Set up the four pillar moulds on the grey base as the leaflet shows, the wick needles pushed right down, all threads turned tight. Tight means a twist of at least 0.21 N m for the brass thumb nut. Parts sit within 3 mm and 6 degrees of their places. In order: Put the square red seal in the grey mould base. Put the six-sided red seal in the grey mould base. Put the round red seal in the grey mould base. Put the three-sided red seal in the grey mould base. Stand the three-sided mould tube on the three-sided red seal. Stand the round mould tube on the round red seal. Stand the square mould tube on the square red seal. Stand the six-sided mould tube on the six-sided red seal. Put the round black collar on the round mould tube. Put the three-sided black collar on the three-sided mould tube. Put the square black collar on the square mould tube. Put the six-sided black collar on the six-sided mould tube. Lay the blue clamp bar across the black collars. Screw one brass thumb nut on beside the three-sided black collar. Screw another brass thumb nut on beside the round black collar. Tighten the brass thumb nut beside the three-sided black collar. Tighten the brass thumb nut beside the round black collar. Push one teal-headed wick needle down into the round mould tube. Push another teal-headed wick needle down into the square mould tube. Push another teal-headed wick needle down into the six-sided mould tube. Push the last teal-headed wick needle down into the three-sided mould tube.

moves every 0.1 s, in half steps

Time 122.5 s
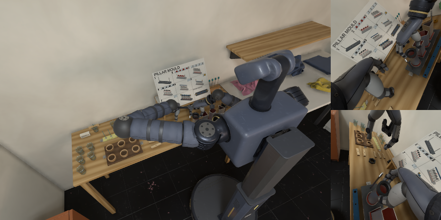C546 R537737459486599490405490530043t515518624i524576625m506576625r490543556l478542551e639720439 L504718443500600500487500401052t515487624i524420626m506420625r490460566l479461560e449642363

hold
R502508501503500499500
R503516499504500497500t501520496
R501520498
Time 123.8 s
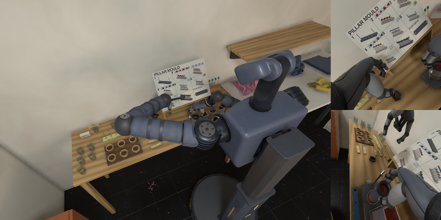C546 R538740460487599492405490530047t515516624i524578625m506577625r490543556l478542551e640721438 L490715458509600503519502402058t515489624i524417626m506417625r490460566l479461560e449641367

R502500501t500496500i500504500m500504500 L420490580508448488500e508498540
R508476506501504498500t500494500i500506500m500506500r500498503l501498502 L423498579508448488500
R520452517501512498500i500503500m500504500r500496505l500499503 L423508579510448489500
R550448539502526496500r500499505l501498506 L422528577511448492500
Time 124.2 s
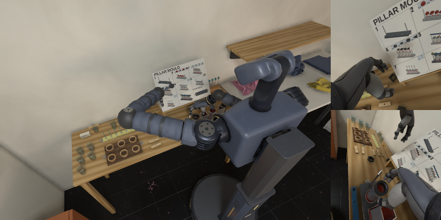C546 R540736461488599493406491534058t515511624i524584625m506583625r490541558l478540553e640720439 L473714475515598513555503417058t515490624i524417626m506417625r490460566l479461560e451642377

R577454560503540495500r500499503 L426548574511448492500
R590458569501548494500r500500502l500500503 L444578561510458494500e523544564
R595462574501550494500r500500502l500500502 L461602545508470497500
R596474576501550494500r500500502l500500502 L479608523504484500500
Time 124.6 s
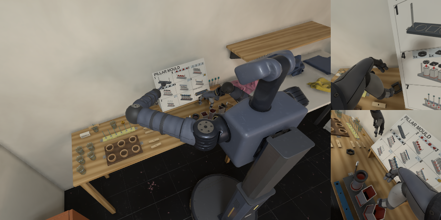C546 R558726476490599498422493563059t515510624i524584625m506584625r490540562l478540558e649718441 L460729489514596524579504438058t515490624i524417626m506417625r490460566l479461560e456652390

R596490576502552492500r500500502 L492604507
R596510576500552491500r500500502 L498598499e519554519
R594526576499550493500r500500502 L501592498e522550523
R592542575499548493500r500500502 L503582499e521548516
